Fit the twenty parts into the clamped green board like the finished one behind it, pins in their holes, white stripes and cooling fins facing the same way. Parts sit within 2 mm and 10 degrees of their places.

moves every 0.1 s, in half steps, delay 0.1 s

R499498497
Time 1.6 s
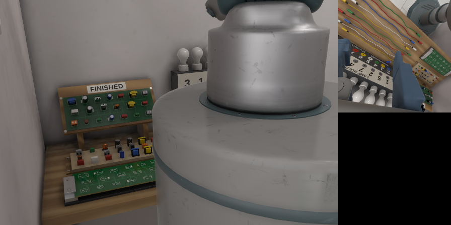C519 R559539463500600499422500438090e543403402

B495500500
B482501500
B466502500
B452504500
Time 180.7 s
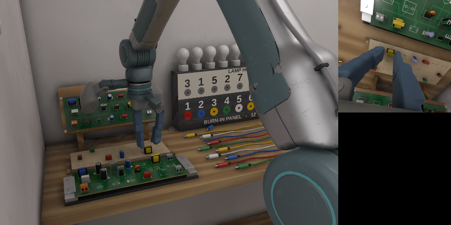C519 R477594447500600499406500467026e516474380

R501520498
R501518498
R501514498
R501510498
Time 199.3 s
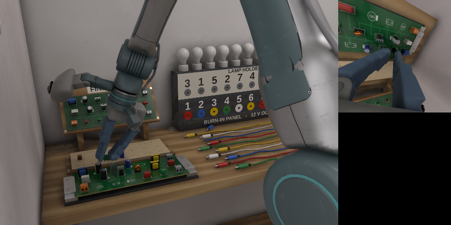C519 R455589417461592497413462469013e519465365

R538524432
R519528463
R509524484
hold
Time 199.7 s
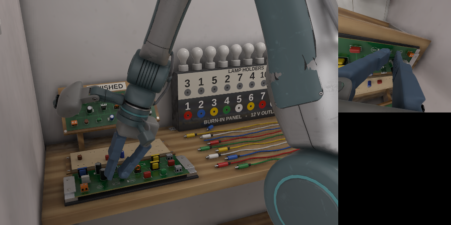C519 R461593405461592497413462469013e523461358

R501504498
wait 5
R500498500502500501500
R500500500
R500504500
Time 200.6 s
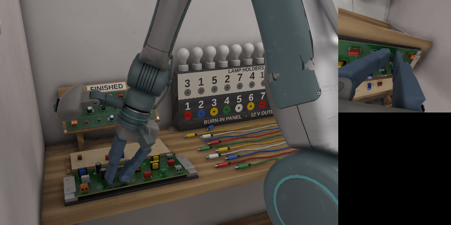C519 R461595405461592497413462469013e522462359

R501506498
R501504498
hold
hold
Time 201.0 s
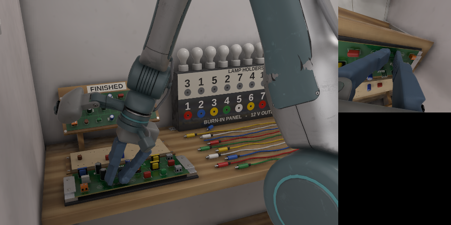C519 R461596405461592497413462469013e522462360

R501500498500500500510
R501502498500500500504
hold
hold
hold
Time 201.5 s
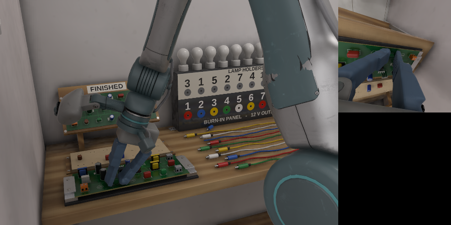C519 R461597405461592497413462469013e522462360

hold
hold
hold
R500488500500498500500
R496478502500494500500
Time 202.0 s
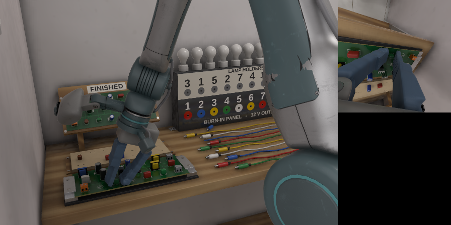C519 R461597405461592497413462469017e522462360

R494466510500482500500
R493466519499466497497
R491474534498448496500
R490488545498432496500
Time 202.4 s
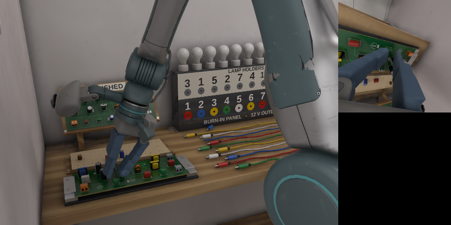C519 R460591407463592492417463459017e522462360

R488496553498420496500
R487498555499414495500
R487498557500414493500
R489498558501414494500
